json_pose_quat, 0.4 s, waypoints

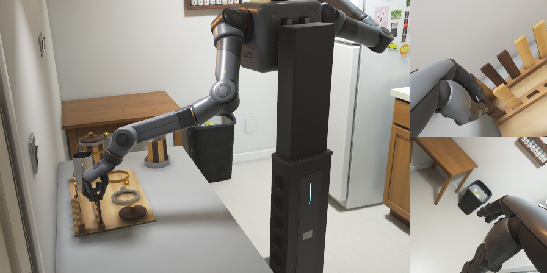R 374 -477 1343, 0 0 -100, 100 0 0, 96, tips 17 -13 122, 29 106 123, 6 107 125, -18 107 121. L -1 769 941, 0 0 -100, -20 -98 0, 0, tips 17 -38 123, 24 -56 123, 6 -54 124, -13 -40 60. Base. Camera -1295 1072 1603, 82 -45 -34, -49 -87 -3
{"right": {"position": [0.374, -0.477, 1.343], "rotation": [0.000, -0.707, -0.707, 0.000], "gripper": 0.096, "thumb": [0.017, -0.013, 0.122], "index": [0.029, 0.106, 0.123], "middle": [0.006, 0.107, 0.125], "ring": [-0.018, 0.107, 0.121]}, "left": {"position": [-0.001, 0.769, 0.941], "rotation": [0.000, -0.995, 0.099, -0.002], "gripper": 0.000, "thumb": [0.017, -0.038, 0.123], "index": [0.024, -0.056, 0.123], "middle": [0.006, -0.054, 0.124], "ring": [-0.013, -0.040, 0.060]}, "base": [0.000, 0.000, 0.000]}

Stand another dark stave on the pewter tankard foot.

{"right": {"position": [0.374, -0.478, 1.342]}, "left": {"position": [-0.001, 0.769, 0.995], "rotation": [0.002, -0.994, 0.106, 0.000], "thumb": [0.019, -0.050, 0.119], "index": [0.024, -0.052, 0.122], "middle": [0.006, -0.046, 0.120], "ring": [-0.013, -0.042, 0.057]}, "base": [0.000, 0.000, -0.001]}
